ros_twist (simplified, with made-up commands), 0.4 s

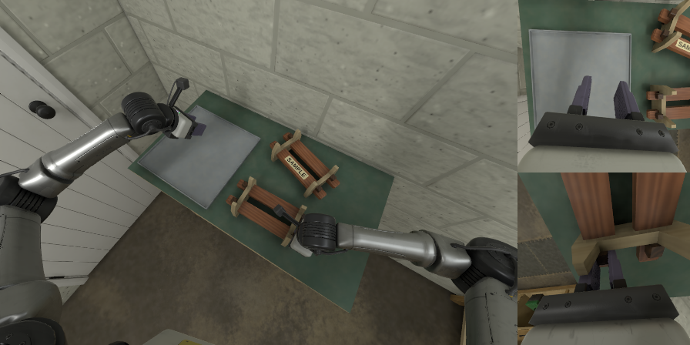R 328 -84 70, 3 9 -100, 96 -27 0, 17. L 556 309 216, 55 -25 -80, -45 -89 -3, 38. Base. Head 15 64. Camera 220 16 702, 42 11 -90, 25 -97 0

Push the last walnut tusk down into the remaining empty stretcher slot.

right_twist: {linear: {x: -0.001, y: 0.000, z: 0.009}, angular: {x: 0.00, y: 0.00, z: 0.00}}
right_gripper: {position: 0.000}
left_twist: {linear: {x: 0.000, y: 0.000, z: 0.002}, angular: {x: 0.00, y: 0.00, z: 0.00}}
left_gripper: {position: 0.038}
cmd_vel: {linear: {x: 0.000, y: 0.000}, angular: {z: 0.000}}
head: {pan: 0.00, tilt: 0.00}
